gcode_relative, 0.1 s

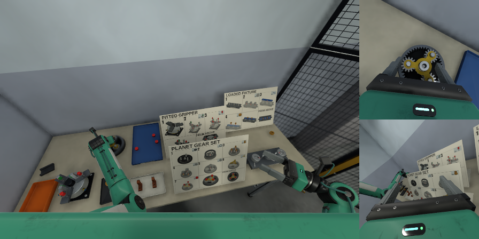R 364 -342 329, 61 79 -10, 69 -58 -43, 110. L 605 483 72, 53 31 -79, 51 -86 0, 92. Base. Camera 132 -1 833, 67 0 -75, 0 -100 0

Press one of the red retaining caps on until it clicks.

T2 G91 G1 X4.2 Y-12.5 Z10.5 A0.0 B0.0 C-2.2 S88.7
